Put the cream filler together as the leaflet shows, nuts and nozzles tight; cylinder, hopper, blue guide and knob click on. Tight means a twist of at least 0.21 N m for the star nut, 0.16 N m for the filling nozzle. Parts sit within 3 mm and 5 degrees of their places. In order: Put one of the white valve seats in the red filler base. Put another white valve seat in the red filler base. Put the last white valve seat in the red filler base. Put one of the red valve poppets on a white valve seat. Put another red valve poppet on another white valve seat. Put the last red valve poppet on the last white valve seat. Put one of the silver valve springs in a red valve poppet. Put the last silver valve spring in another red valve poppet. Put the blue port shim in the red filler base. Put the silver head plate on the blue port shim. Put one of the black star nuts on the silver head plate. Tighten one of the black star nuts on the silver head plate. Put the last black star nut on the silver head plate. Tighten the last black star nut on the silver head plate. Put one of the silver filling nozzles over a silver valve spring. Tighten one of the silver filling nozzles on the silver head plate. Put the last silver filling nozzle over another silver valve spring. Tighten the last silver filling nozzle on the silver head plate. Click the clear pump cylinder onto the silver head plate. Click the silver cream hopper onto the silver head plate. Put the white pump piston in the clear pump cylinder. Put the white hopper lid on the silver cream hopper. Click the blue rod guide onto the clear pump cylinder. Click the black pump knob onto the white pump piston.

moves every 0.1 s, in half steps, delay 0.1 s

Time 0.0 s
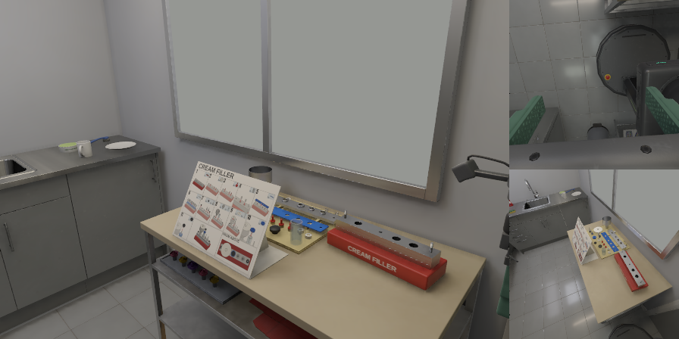C518 R588578353500600500569500573110e675499377

hold
E509500
E533500
E567500
E600500
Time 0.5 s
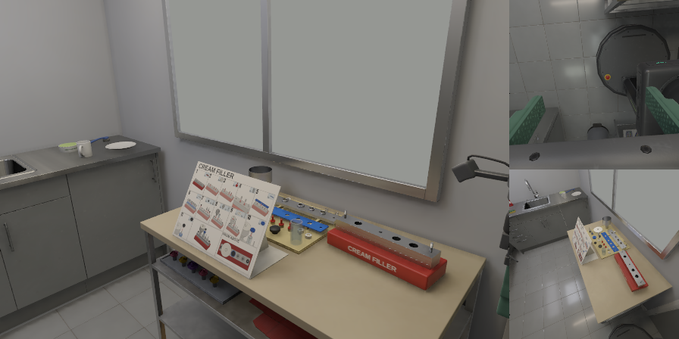C518 R588578353500600500569500573110e675499377

E624500
R501500501 E633500
E627500
E606500
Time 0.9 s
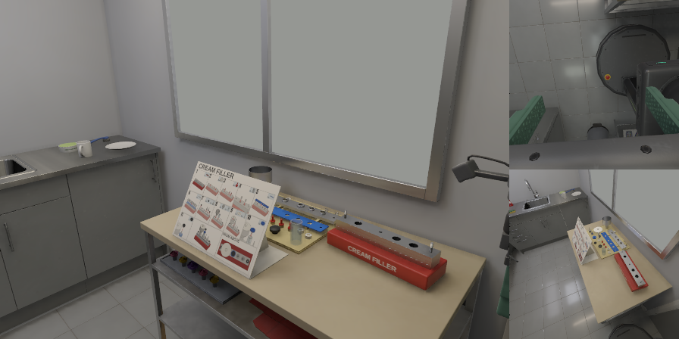C518 R588578353500600500569500573110e675499377

E572500
hold
hold
hold
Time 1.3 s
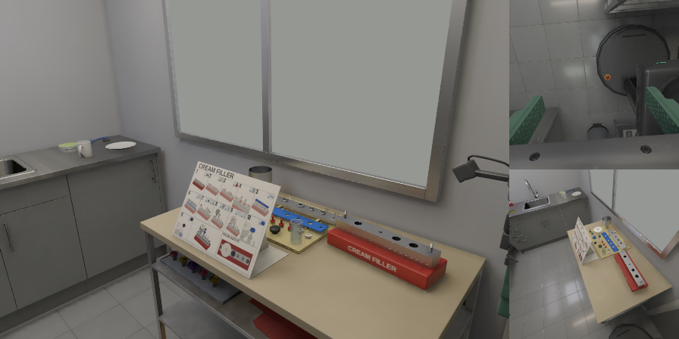C518 R588578353500600500569500573110e675499377

hold
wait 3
R500494502
R500480502e500482500
R500462500e500464500
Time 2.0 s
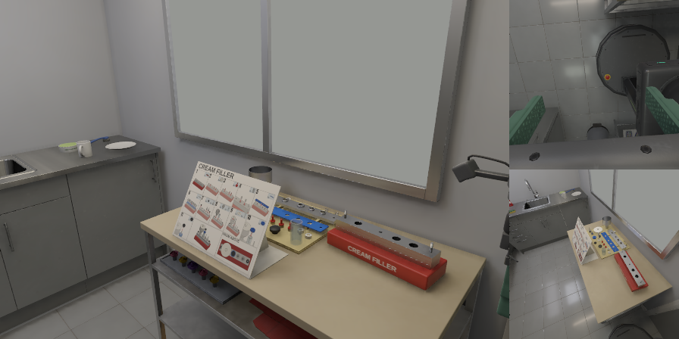C518 R588577353500600500569500573110e675498377

R500454500e500456500
R500458502e500458500
R500466502e498460500
Re498474500
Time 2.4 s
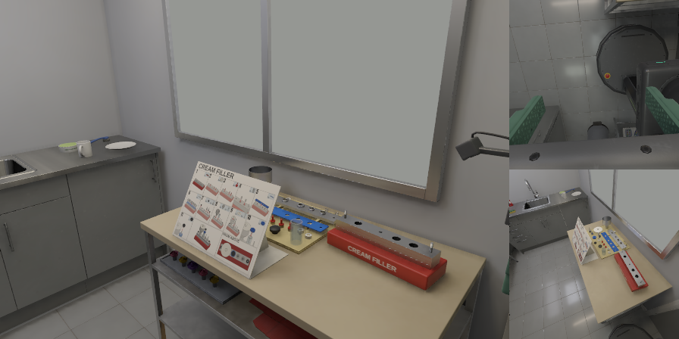C518 R588568353500600500569500573110e675489377

hold
hold
hold
hold
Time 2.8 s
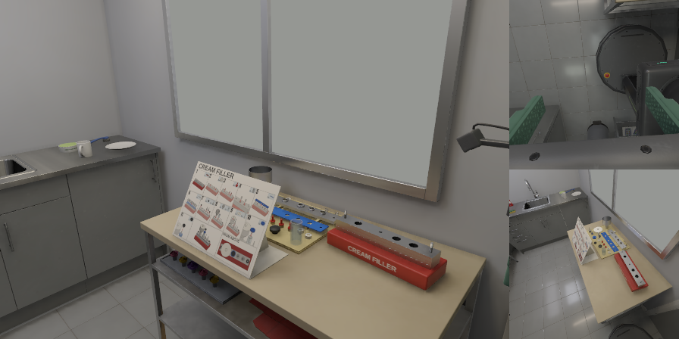C518 R588567353500600500569500573110e675488376

hold
B500504498
B501513494
B502523490
B504533486
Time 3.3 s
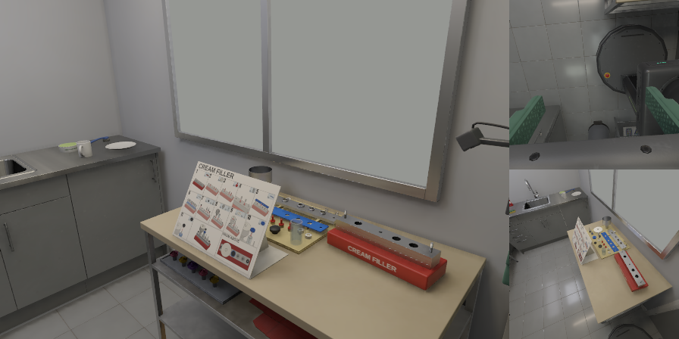C518 R586566352500600500570500572110e672488373

B505542482
B505549478
B506556475
B507561473
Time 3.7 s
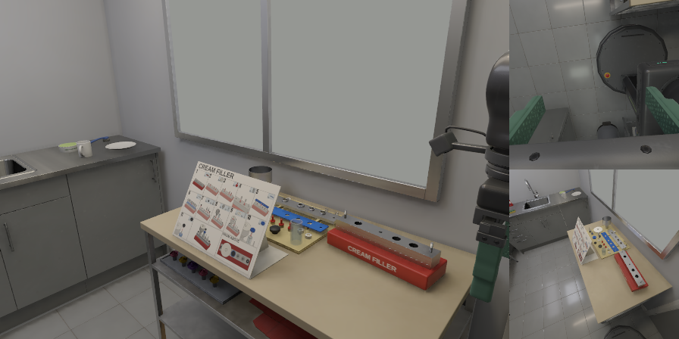C518 R571567345500600500574500568110e656488361

R498500500 B508565471
B508568470
B508570469
B508569469
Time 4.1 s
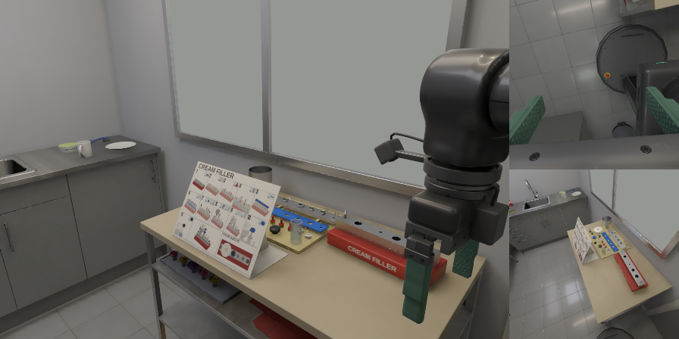C518 R547567336500600500579500561110e634488344

B508567470
B507564472
B506560474
B506554476
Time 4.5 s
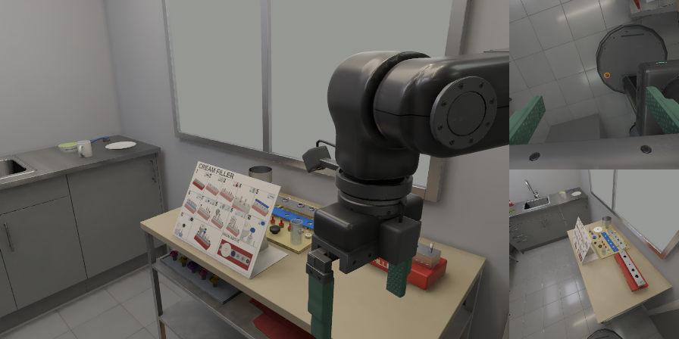C518 R523567330500600500584500554110e611488331

B505546479
B504538483
B503529487
B502520491
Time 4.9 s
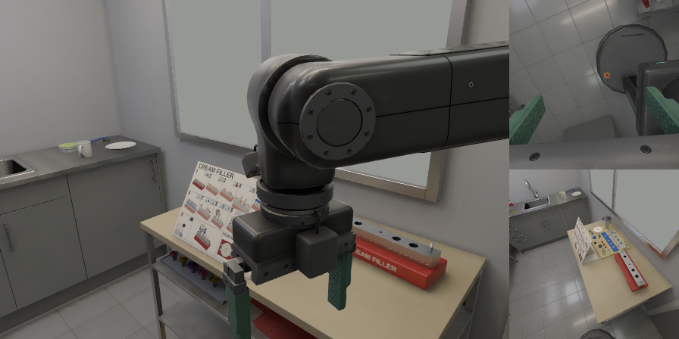C518 R507567327500600500587500549110e597488323

B501510496
B501504497
B503505493
B506511486
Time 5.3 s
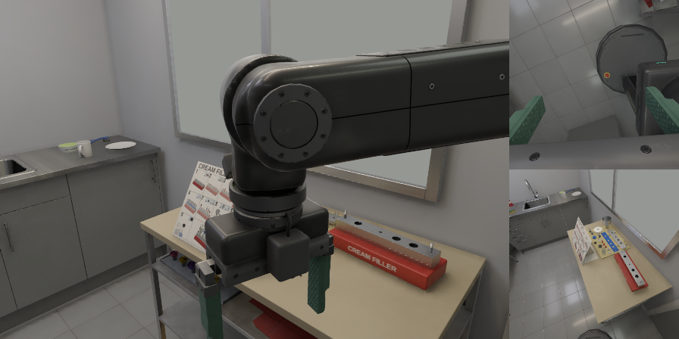C518 R504567327500600500588500547110e593488322

B509518479
B513524472
B516530465
B518534459
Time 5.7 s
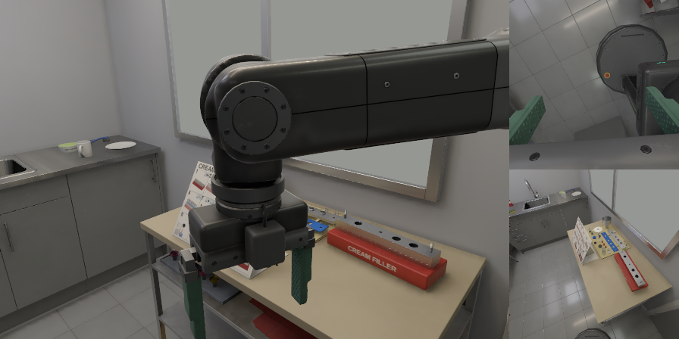C518 R496567333500600500591500541110e583488322

B521539453
B524543448
B527547443
B529551438
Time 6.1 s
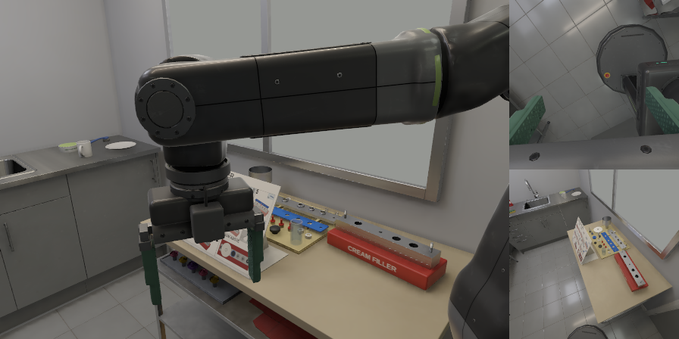C518 R481567347500600500596500528110e565488324

B531554434
B533557430
B534559427
B535561425
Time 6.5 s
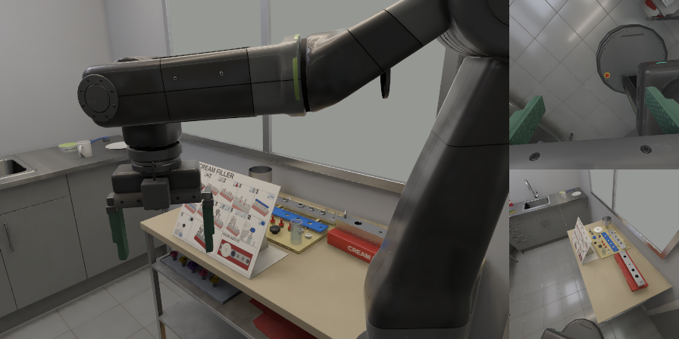C518 R464567370500600500600500508110e541488332

B537563423
B538564422
B538564421
B537564421
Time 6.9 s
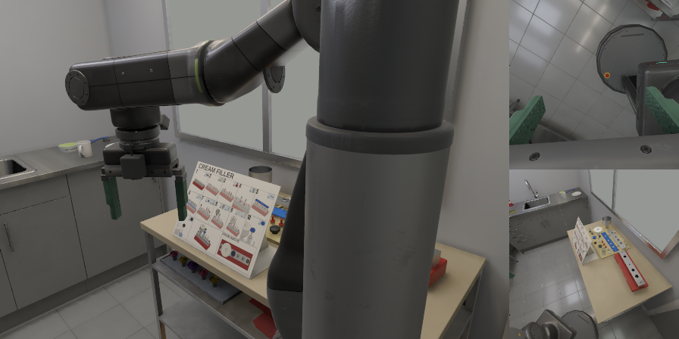C518 R450567401500600500599500485110e517488345

B537563422
B537562423
B536561425
B534559428
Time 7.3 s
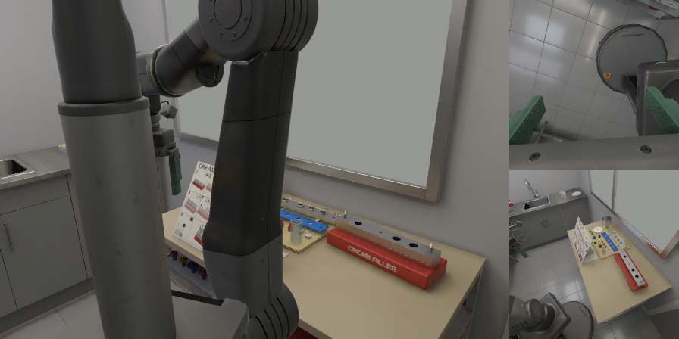C518 R444567434500600500593500463110e496488364

B532557431
B530554434
B529550439
B526546444
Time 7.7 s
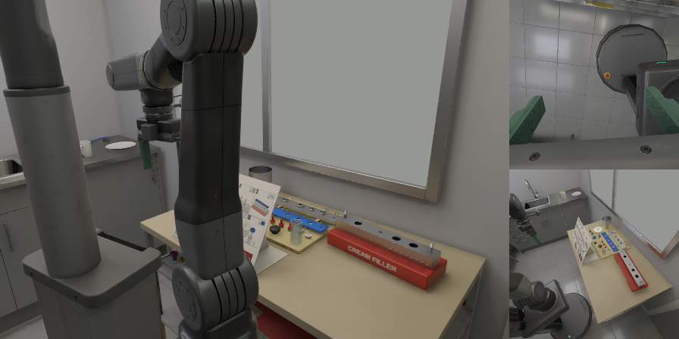C518 R445567463500600500583500445110e482488384

B524542448
B521538454
B518533460
B515528466
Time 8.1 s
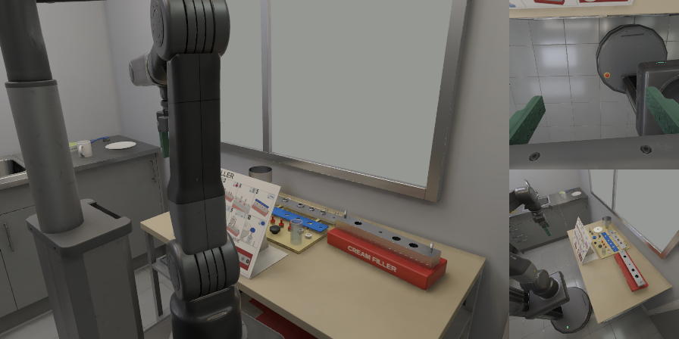C518 R450567484500600500574500433110e475488399

B512523473
B509517480
B505511486
B502506493
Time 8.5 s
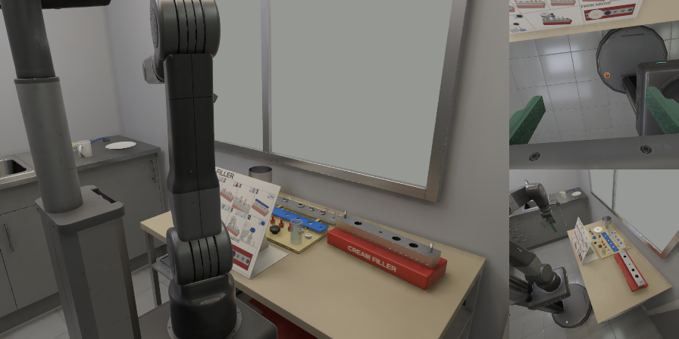C518 R453567495500600500569500427110e473488406

hold
hold
hold
hold
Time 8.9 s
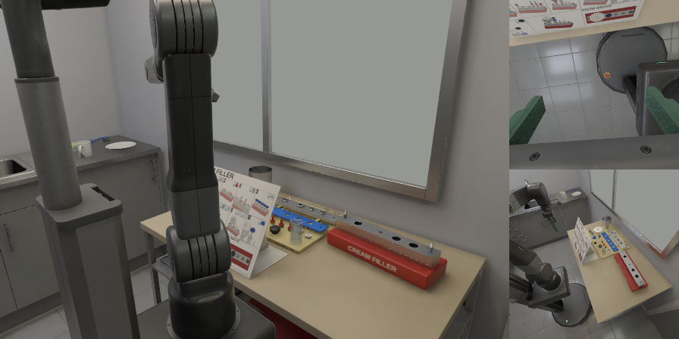C518 R454567495500600500568500427110e472488407

B500501500
B500507500
B500517500
B499528500
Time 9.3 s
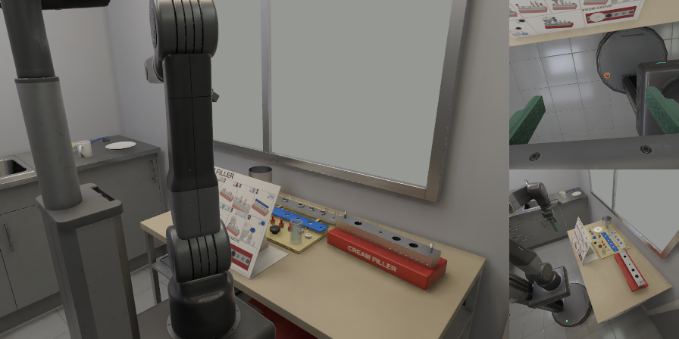C518 R453566496500600500568500427110e470488409

B499538500
B499547501
B499555501
B498561501
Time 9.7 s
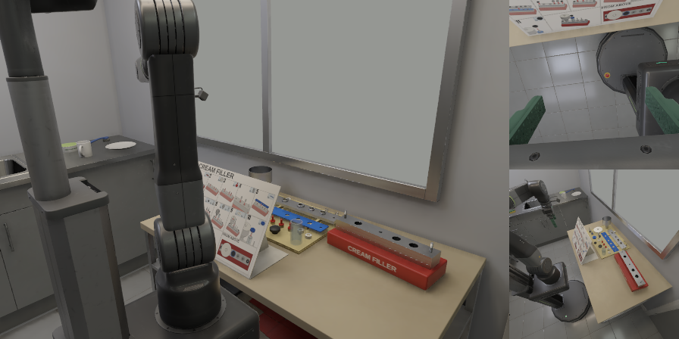C518 R440567508500600500568500427110e457488423

B498565500
B498567500
B499568501
B499567501
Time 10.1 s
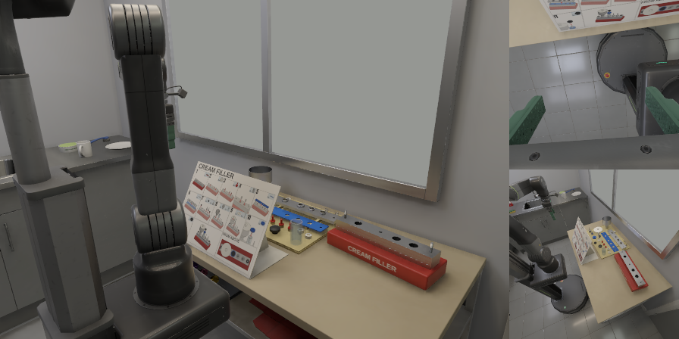C518 R420567529500600500569500427110e437488443

B499565501
B498561500
B498555500
B499547500
